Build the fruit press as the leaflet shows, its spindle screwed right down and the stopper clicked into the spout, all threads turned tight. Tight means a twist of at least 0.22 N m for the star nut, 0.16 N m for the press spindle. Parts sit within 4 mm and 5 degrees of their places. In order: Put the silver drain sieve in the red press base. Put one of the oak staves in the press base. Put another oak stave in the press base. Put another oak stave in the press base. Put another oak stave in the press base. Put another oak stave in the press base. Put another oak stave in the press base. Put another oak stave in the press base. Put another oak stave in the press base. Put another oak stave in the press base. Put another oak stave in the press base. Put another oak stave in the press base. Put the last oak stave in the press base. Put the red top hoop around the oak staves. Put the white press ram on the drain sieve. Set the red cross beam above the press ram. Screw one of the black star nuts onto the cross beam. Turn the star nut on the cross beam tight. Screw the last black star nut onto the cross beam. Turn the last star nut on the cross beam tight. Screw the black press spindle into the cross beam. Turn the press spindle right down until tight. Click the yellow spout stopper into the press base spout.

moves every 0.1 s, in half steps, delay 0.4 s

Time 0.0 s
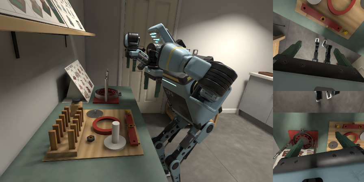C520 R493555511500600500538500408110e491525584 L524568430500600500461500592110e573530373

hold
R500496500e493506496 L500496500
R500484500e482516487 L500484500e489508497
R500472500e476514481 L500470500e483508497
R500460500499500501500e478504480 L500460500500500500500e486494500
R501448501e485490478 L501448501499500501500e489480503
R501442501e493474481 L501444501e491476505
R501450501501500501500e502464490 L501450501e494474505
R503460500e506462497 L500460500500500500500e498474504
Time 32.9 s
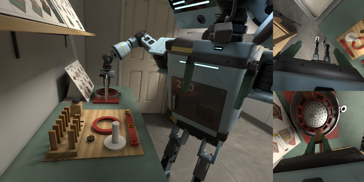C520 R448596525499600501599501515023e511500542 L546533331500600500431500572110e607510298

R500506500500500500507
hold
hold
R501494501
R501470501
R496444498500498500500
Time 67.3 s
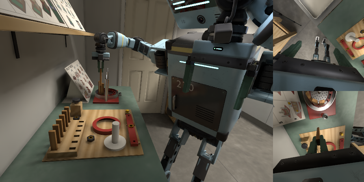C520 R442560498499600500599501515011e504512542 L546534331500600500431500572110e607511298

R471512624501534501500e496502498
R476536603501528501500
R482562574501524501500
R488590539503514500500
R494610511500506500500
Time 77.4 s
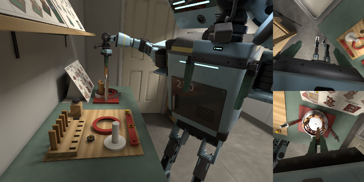C520 R440560549500600500440500580011e518513548 L546533331500600500431500572110e608511298

R497562497
R500530497
R500510497
hold
hold
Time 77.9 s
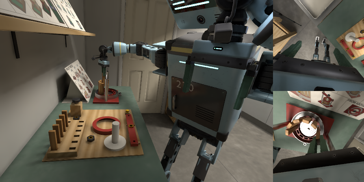C520 R436583554500600501438499578011e513519546 L546533331500600500431500572110e607511298

R500518500
R500536500499500499500
R500538500
R500532500
R500530500
R500526500
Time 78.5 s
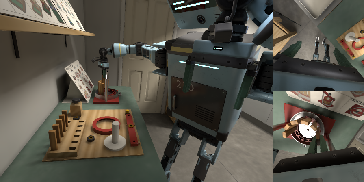C520 R436587554500600502438499578011e512520546 L546533331500600500431500572110e607511298

R500516500
hold
hold
hold
R500506500500500500519
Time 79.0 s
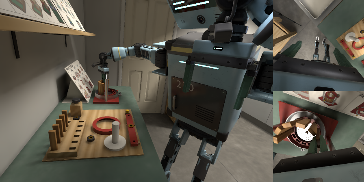C520 R436596554500600501438499578011e510522545 L546533331500600500431500572110e607511298

hold
hold
hold
R500484500e506506503
R500456500
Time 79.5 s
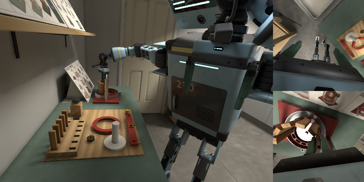C520 R436597554500600501438499578025e510522545 L546533331500600500431500572110e607511298

R500444489500502500500
R498452466500504500500
R490468435500506500500
R484486402499508499500
R484496381499510499500e472502488
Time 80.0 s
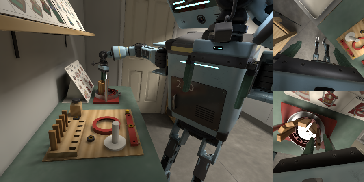C520 R436591554500600501438499578030e511522546 L546533331500600500431500572110e608510298

R484496372500510500500e466506485
R484496372500512500500e455508479
R482496374499514499500e447508473
R481496372499514499500e441512467
R482496371500514500500
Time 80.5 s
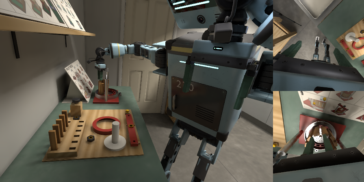C520 R433585533500600501443499582030e509520545 L546533331500600500431500572110e607511298

R484496372500516500500
R482498374500516500500
R481496372500516500500
R482496374500516500500
R482496374500514500500
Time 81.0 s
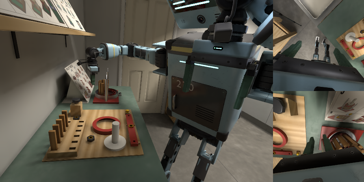C520 R428584498500600501454499589030e494522537 L546533331500600500431500572110e607510298

R482498374500514500500
R482496371500514500500
R482496371499514501500e446508399
R481496372499512501500
R482496374500510500500
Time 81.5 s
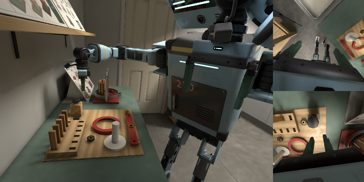C520 R423583459500600501469499595030e476527519 L546533331500600500431500572110e607511298

R485502385500510500500
R487508405499508501500
R492522439499504501500
R495538474
R497536494
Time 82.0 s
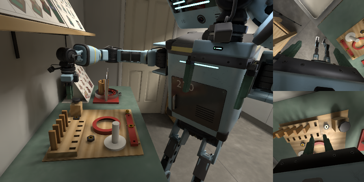C520 R418583424500600501480499598030e462530490 L546533331500600500431500572110e608510298

R500518500
R500504500
hold
hold
R500522500500502500500
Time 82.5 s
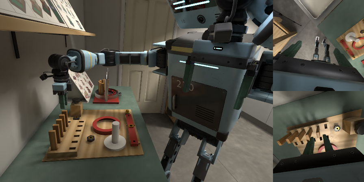C520 R416590413500600500483500599030e460533477 L546533331500600500431500572110e608511298

R499546499
R499554499
R499546499
R500528500
hold
hold
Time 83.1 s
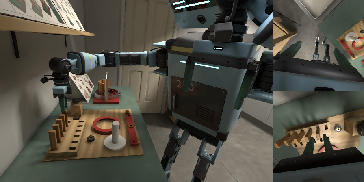C520 R416593413500600500484500599030e460535476 L546533331500600500431500572110e608511298

hold
R500500500500500500470
hold
hold
hold
R500494500
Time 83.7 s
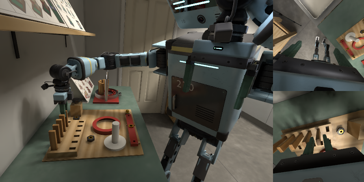C520 R416601413500600500484500599030e460538476 L546533331500600500431500572110e608510298

R500462500
R503432503
R521428513500502500500
R545446524500504500500e503474547
R574468543501506499500e512480574
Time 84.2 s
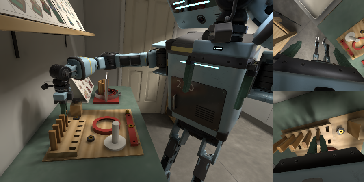C520 R416601413500600500484500599011e460538476 L546533331500600500431500572110e608511298

R600482557501508499500
R611488563501510499500
R613492567501512499500
R610492572500512497500
R604490581500512497500
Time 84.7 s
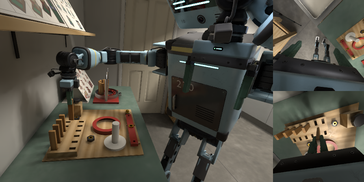C520 R425586418499600500487500599011e461531487 L546533331500600500431500572110e608511298

R588490593500512497500
R569492608500512497500
R541494619500514497500
R518494626501514499500e606478598
R508496628501514499500
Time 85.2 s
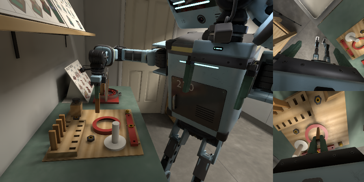C520 R455582437499600500497500600011e471528512 L546533331500600500431500572110e608511298

R506496629500514500500
R509494629500514500500
R511494628500514500500
R508496628501514499500e607490531
R502496627501512499500e594496521
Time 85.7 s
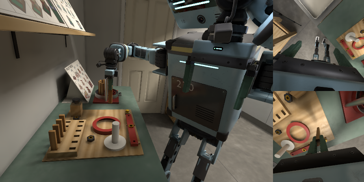C520 R465580469499600500510500600011e497522539 L546533331500600500431500572110e608511298

R491496627500512500500e577496512
R481498628500512500500e554498507
R471498627501512501500e528500504
R461498622501512501500e506502500
R454500620503510500500e484504498
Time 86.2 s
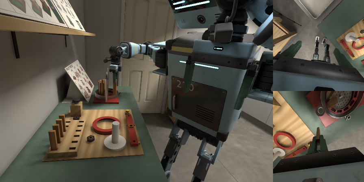C520 R467579505500600500522500598011e528517550 L546533331500600500431500572110e608511298

R452502615501510501500e470506498
R458508598501508501500e468506498
R467518575501506501500e466510496
R479532542
R488540514
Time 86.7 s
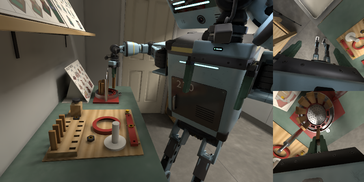C520 R459578539500600500533500595011e535518551 L546534331500600500431500572110e607511298

R494526500
hold
hold
R499500499
hold
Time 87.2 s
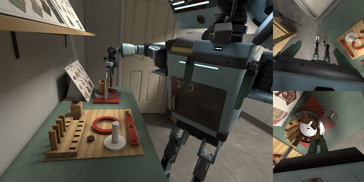C520 R453583557500600500537500593011e529520551 L546533331500600500431500572110e607511298

hold
R500518500
R500536497
R499540499
R500534500e496516501
R500530500
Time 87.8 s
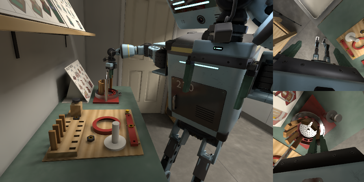C520 R452586556500600501537500593011e528520551 L546533331500600500431500572110e607511298

R500526500
R500516500
R499508499
hold
hold
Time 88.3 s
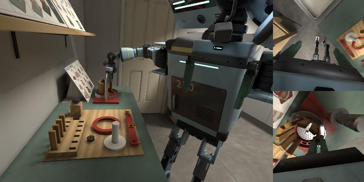C520 R452595556500600501537500593011e527523551 L546533331500600500431500572110e608510298

R500508500500500500519
hold
hold
hold
R500482500
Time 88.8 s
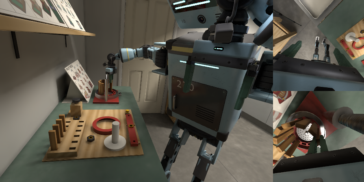C520 R452596556500600501537499593011e527524551 L546533330500600500431500572110e608511298

R500456500
R495444489
R490454469499498499500e496492498
R475470438499494499500e479500495
R460488408500492500500e458500490
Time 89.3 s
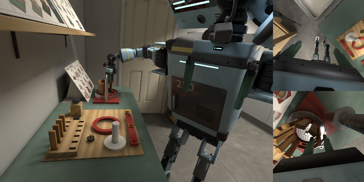C520 R452596556500600501537499593030e527523551 L546533331500600500431500572110e608511298

R454498387500490500500e442500486
R452500380500488500500e435504481
R455498377500488500500e431506477
R460498376500488500500e429506471
R465498376500486500500e427506467
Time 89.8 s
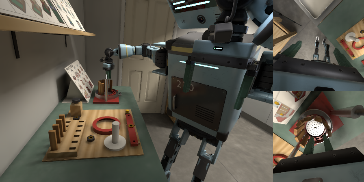C520 R446586543500600500534500594030e523521550 L546533331500600500431500572110e607511298

R467498375500484500500e423510460
R471494373500486500500e423510454
R474496373500486500500
R477496373499484501500
R479496374500484500500
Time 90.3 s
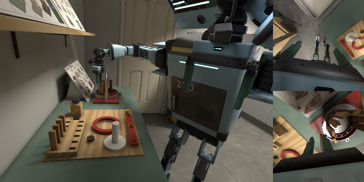C520 R435586510500600501522499597030e504522542 L546534331500600500431500572110e607511298

R481494372500484500500
R482494371500486500500
R482496371500486500500
R482496371499486501500e440506405
R484494372500486500500e449502402
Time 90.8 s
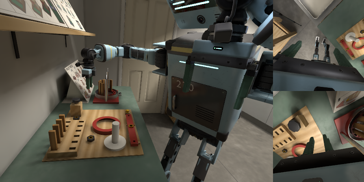C520 R427585475500600501508499600030e483525527 L546533331500600500431500572110e607511298

R482492371500486500500e455502394
R482496371500488500500
R482496371499490501500
R486500384499490501500
R487508405499492501500
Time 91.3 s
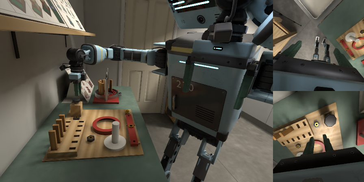C520 R422583439500600501494499600030e466528502 L546533331500600500431500572110e607511298

R490522437
R495538472500498500500
R497536494
R500518500
hold
